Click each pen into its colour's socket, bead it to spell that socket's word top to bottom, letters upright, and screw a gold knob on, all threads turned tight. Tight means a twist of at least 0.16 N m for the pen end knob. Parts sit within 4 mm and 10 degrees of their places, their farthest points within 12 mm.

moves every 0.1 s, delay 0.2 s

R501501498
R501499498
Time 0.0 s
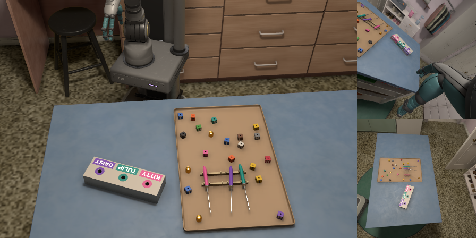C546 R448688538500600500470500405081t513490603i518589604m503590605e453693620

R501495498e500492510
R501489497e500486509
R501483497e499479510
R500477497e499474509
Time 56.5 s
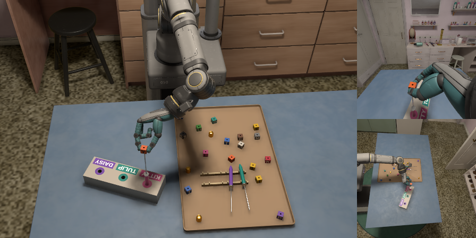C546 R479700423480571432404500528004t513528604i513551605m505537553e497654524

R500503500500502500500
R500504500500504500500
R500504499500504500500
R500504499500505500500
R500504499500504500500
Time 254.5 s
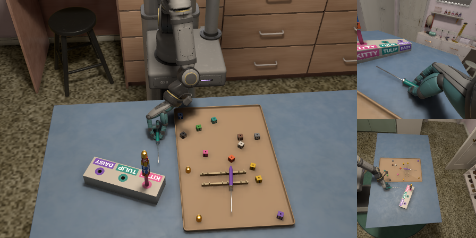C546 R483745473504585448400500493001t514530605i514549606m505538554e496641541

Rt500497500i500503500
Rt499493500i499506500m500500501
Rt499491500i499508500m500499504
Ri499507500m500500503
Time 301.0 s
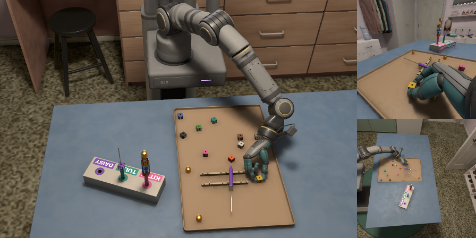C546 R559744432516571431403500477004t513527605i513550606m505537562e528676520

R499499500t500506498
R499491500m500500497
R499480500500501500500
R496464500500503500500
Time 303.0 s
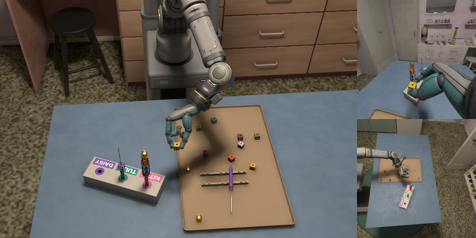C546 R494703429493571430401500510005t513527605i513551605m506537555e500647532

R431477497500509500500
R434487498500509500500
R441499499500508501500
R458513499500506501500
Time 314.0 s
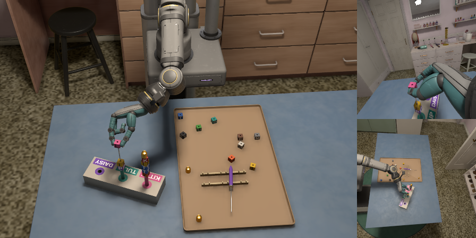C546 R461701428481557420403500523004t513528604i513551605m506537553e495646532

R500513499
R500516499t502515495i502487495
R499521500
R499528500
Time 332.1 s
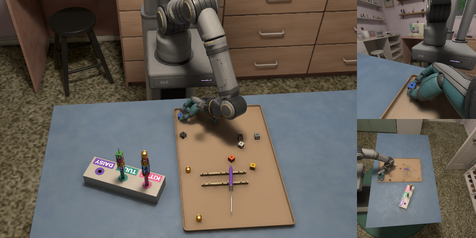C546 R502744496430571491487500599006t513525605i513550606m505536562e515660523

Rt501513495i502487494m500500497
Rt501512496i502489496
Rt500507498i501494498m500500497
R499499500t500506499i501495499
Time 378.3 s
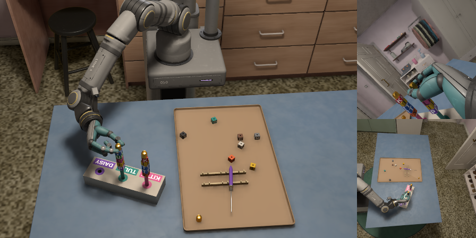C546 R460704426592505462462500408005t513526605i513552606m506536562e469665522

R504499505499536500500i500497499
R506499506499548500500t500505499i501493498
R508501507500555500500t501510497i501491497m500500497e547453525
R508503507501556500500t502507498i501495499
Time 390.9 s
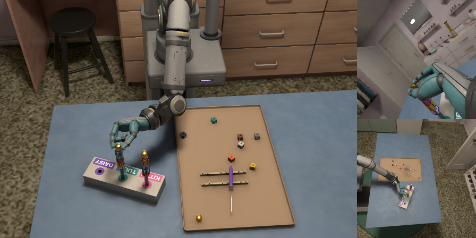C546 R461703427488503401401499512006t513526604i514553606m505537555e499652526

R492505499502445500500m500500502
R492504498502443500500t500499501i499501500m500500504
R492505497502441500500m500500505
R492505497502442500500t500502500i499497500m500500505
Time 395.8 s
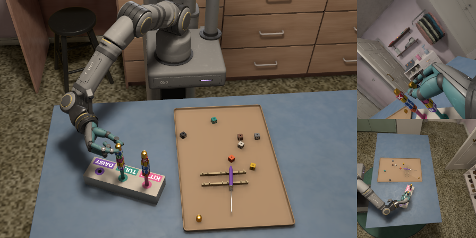C546 R460705427593505465465500406005t513527605i513552606m506537562e467668521

R507501508501556500500t502511497m500500497e548457523
R508502507502555500500e551469516
R508503506502554499500t504511497i501491497m500500497
R508502505501554499500t504510497
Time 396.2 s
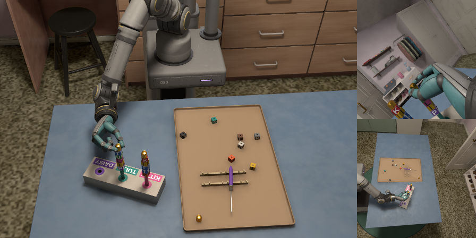C546 R460704427565504424424498435003t511528604i513550605m506537559e478653528

R509502503500555499500
R509502502500556499500m500500498
R509502500500555499500
R509503500501550499500
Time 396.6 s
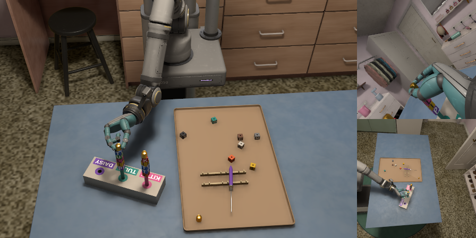C546 R460704427512504401401499488003t511529604i513551605m506537556e493649529

R507503500501540499500m500500498
R505503501501526499500
R502502502500509499500
R500501502499492500500t502505498i501494498
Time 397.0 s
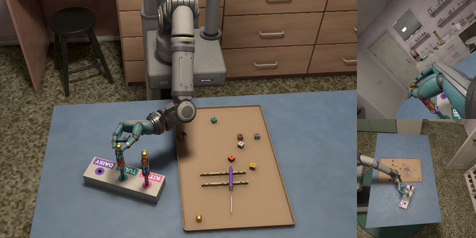C546 R461704427459505409409499541003t512529604i513551605m506537554e502658521

R497500502499474500500t499501500i500499500m500500501
R494500502499460501500t499499500i500501500
R492500502500451500500t499499500i500501500
R491502502501447500500t500498500i500501500
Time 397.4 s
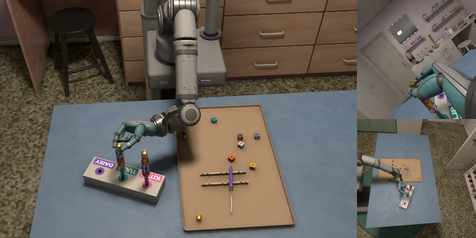C546 R461705427459505409409500541004t513528604i513552605m506537553e502658521

R492504502502446499500t500497500i500502500
R492506501502446499500
R492505500502445499500t500498500m500500502
R492505498502444500500t501498500m500500503
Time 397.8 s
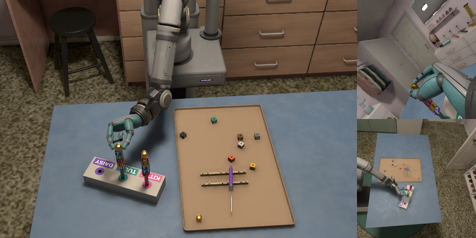C546 R461703427512504401401499488007t512526604i513554606m506537554e494650528

R492504497502442500500
R492505496502441500500t501500501i500499500m499500507
R493506497502447500500t500504501i500495500m499500506
R494506498503457500500t500505500
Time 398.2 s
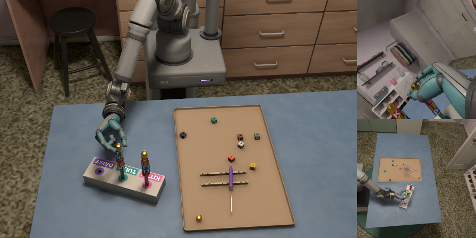C546 R461703426565504424424498435010t512523604i513555606m506537557e480653527

R497505501502476500500t500505499i500495499m500500501
R499503502501496500500i500498500
R501501503500518500500
R503500505499536500500t500502500
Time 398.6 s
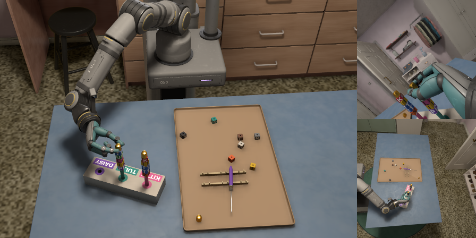C546 R460704426593505464464500407005t513527605i513551606m505537562e467667521

R505500506499548500500
R507501507500554500500i500498499e546454525
R508503507502556500500
R508504506502555500500t501504499
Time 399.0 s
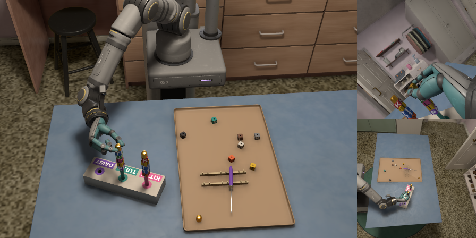C546 R460704426579504439439499420005t512526605i513551606m505537562e473657526

R508505505502555499500i501498499
R508504504501555499500
R509504502501556499500i501497499
R509504501501555499500i500496499
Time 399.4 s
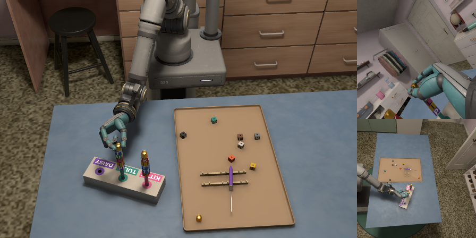C546 R460703427525504403403499475004t513528605i513552606m505537562e491649529

R509504500501553499500
R508505500501544498500t501503499
R506505501501532498500i500496499
R504504501501515499500
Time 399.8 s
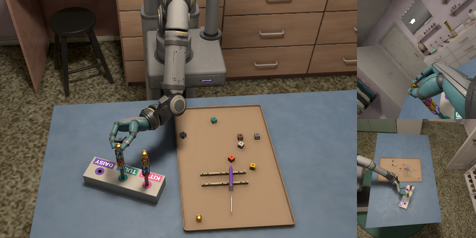C546 R461704427474504403403499526004t513528605i513551605m505537562e500655524

R501503502500500500500t499501499i500498498
R497501502500481501500t499497499i500501498
R495500502499466500500t499496500i500502499
R492500502500454500500t499496500i500502499
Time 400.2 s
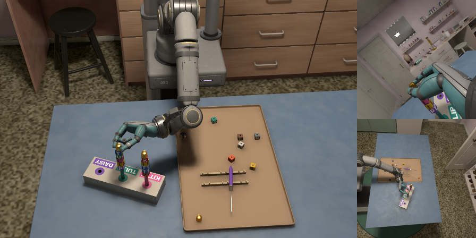C546 R462705427451506413413500549004t514528604i513552605m505537562e503661519

R492502502501448499500i500501500
R491504502502446499500t500498500i500501500
R492505502502446499500i500501501
R492505501502446500500i500501501
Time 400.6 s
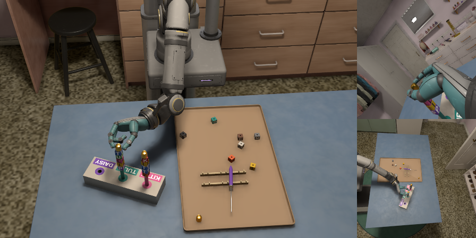C546 R461703427491503400400499509009t513524604i513555604m505537562e498652526

R492505499502444500500
R492504497502443500500
R492504496502441500500
R492505496502444500500
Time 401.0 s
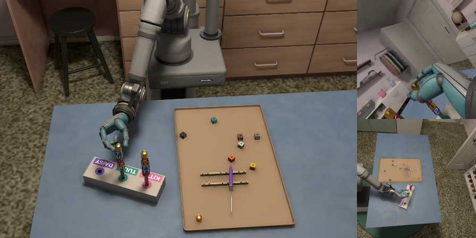C546 R461703427554504416416498446011t513523604i513556605m505536562e481652528

R494506498502453500500
R496506500502465501500
R498504501
R499502500501490500500
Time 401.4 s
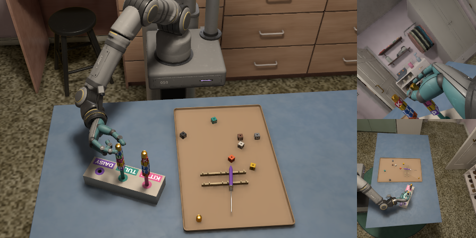C546 R460704426589504454454499411011t513523604i513556605m505536562e470663523

hold
R500501500500499500500
hold
hold
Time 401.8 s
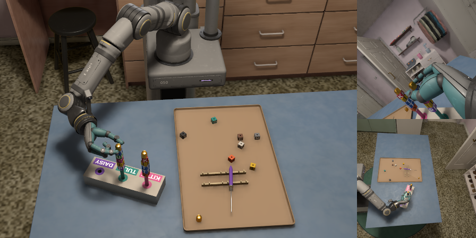C546 R460705427595505471470500404011t513523604i513556605m505536562e466671520

hold
R500500501500502500500t500504500i500496500
R500500502500507500500
R501500503499516500500i500495500
R502500504499530500500t500503500i499500500
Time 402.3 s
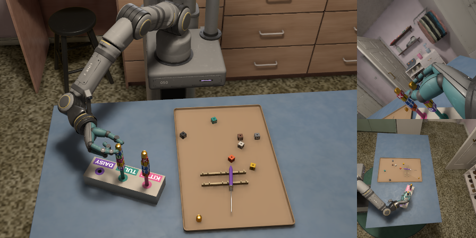C546 R460705427595505470470500405009t513524604i513554605m505536562e466670520

R504500505499543500500i500496499
R507500506500551500500t500505498i501492497m500500498e543449526
R508502507501555500500t501508498i501490497m500500497
R509503507501556499500t501509497i501492497
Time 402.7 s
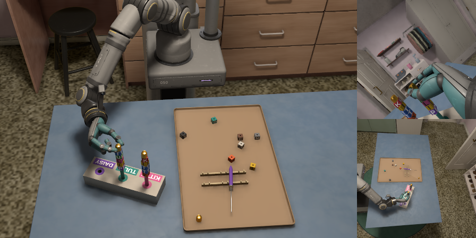C546 R460703427576504435435498424005t512527604i513551605m505536562e474656527

R508504506501555499500t502509497i501491497m500500497
R509504504501554499500
R509503502501555499500t502508498m500500497
R509503501501556499500
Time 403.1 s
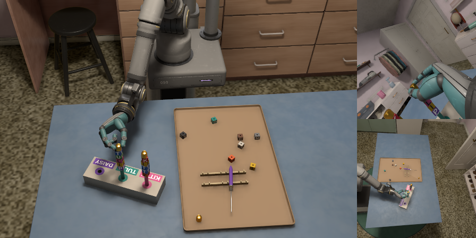C546 R460704427526503404404499474004t512528603i513551605m505537558e489649530

R509503500501555499500
R509504500501550498500m500500498
R507504500501540498500
R505504500501526499500
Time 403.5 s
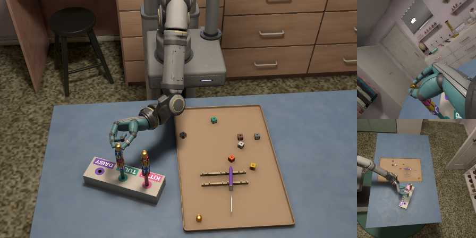C546 R461704427476504403403499524004t512528604i513551605m505537556e498653525

R502503501501509499500m500500498
R499502501500492500500t501505499i501494499m500500499
R496501502499474500500t499501500i500499500m500500501
R494501502499460500500t499499500i500501500m500500501
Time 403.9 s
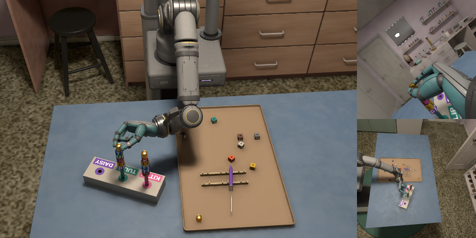C546 R461704428451505413413500549004t514528604i513551605m505537554e503661519

R492501502500451500500t499498500
R492503502501447500500t500498500i500501500
R492505502502446500500
R492505501503446499500
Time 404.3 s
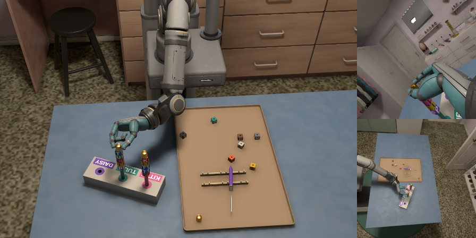C546 R461703427490503401401499510006t513526604i513553605m506537555e499653525

R492505500503445500500t500499500i500501500m500500502
R492504498502444500500t500499500
R492504497502442500500t500499500m500499502
R492505496502441500500i500499500m500500504
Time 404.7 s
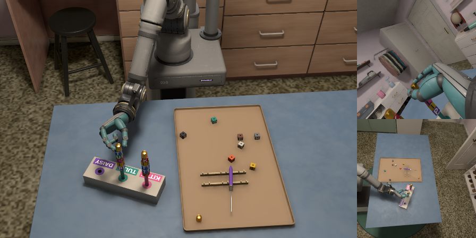C546 R461703427546504411411499454008t513525604i513554605m506537556e487649529

R493505497502447500500t500501500m500500506
R494506499502458500500t501504500i501495499m500501504
R497505501502476500500t500502500i500497500m500500503
R499503502501496500500i500498500m500500501
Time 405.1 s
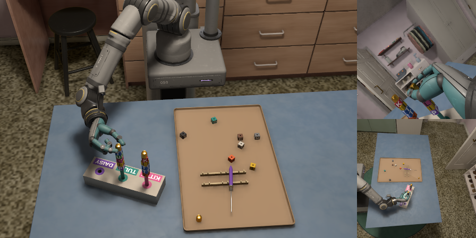C546 R460704426588504453453499412008t513525604i513554605m506536561e471660524

R501501503500517500500t500504499i500495499m500500499
R504499504499536500500t501508498i502490497m500500497e530454520
R506499506499549500500e541447525
R508500507500555501500t501510497i501490496m500500497e547452525
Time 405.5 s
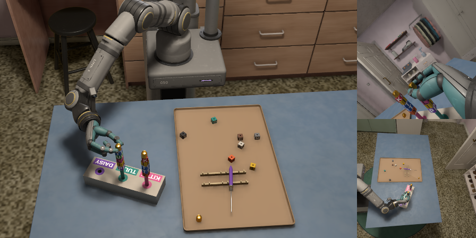C546 R459704427587504451451500413004t512527604i513551605m506536561e470662524

R508501508501556500500t502510497i501490497m500500497e549464520
R509503506502555500500t504510497
R509503505501554499500m500500497
R509502503501555499500
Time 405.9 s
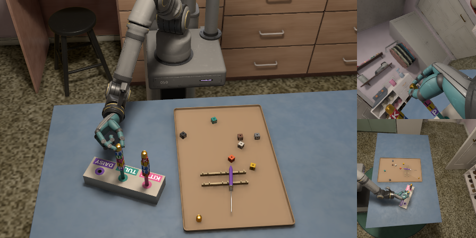C546 R460704427552504414414499448003t511528604i513551605m506537558e481651529

R509502502501556499500
R510502500501556499500m500500498
R510502500501554499500
R508503500501544499500
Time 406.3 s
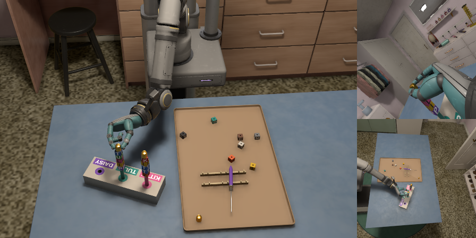C546 R460704427488504401401499512003t511528604i513551605m506537555e498652526

R506503500501532499500m500501498
R503503501500515499500
R500502501500499499500t503507498i501492497m500501499
R497501502500481500500t500503499i500497499m500500501
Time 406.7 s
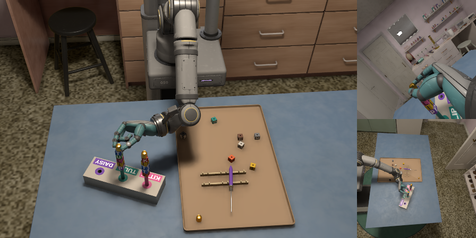C546 R461704428452505412412499548004t512528604i513551606m506537553e503660520

R495500502500465500500t499500500i500501500
R493500502500454500500t499499500i500501500m500499501
R492502502500448500500t500498500i500501500
R492505502502447499500t500497500i500501500
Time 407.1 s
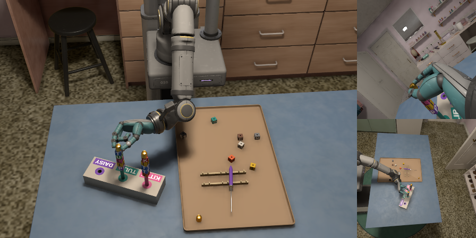C546 R461704427471504404404499529005t511527604i513553606m506537554e502657522

R492506502502446499500t500497500i500502500
R492506501503446500500i500503500m500500501
R492505499502444500500t501499501m500499503
R492504497502443500500m500500505
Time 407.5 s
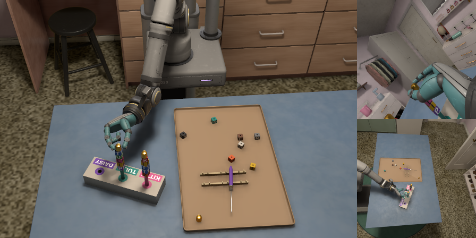C546 R461703427527503404404499473009t511524604i513555606m506537554e493649529

R492504496502442500500t501499501m499500505
R492505497502444500500t501499500m499500502
R494506498502453500500m500500502
R496505499502465501500m500500502
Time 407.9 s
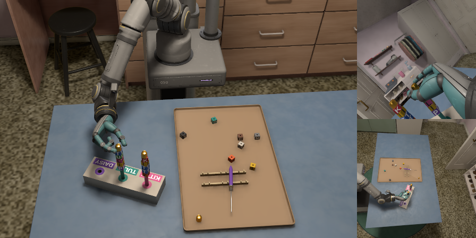C546 R460703426577504437437498423011t512523605i513557606m505536559e477655526

R498504500501479501500
Rm500500502
hold
hold
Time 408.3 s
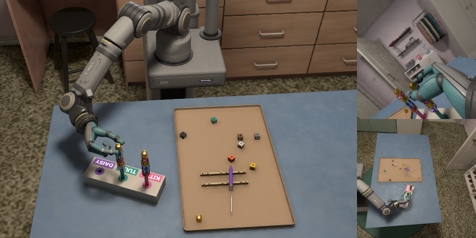C546 R460705427595505469469500405011t513523605i513557606m505536561e467669520

R500501500500500500500
Rt500501500i500497500
Rt500505500i500494500
R500501500500501500500
R501500500500506500500t500502500i500497499
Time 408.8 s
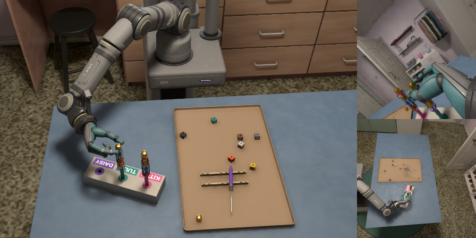C546 R460705427596505471471500404011t513523605i513556606m505536562e466671520

R501500502500512500500t501504499i501494498m500500499
R503500503499525500500t500501500i500498500m500501501
R504499505499539500500t500503499i501495499m500501500
R506500506499550500500t501507498i502490497m500500498
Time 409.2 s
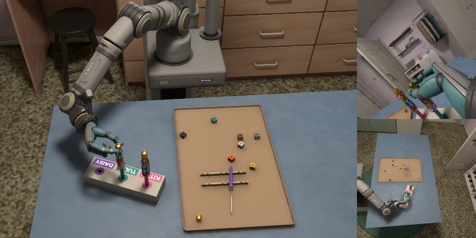C546 R460705427594505466466500406005t513527604i513552605m505536562e467668521

R508501507501555500500t502511497i502488496
R508504508502556499500m500500497e550466518
R508504507502555499500t502511497m500500497
R508503505501554499500
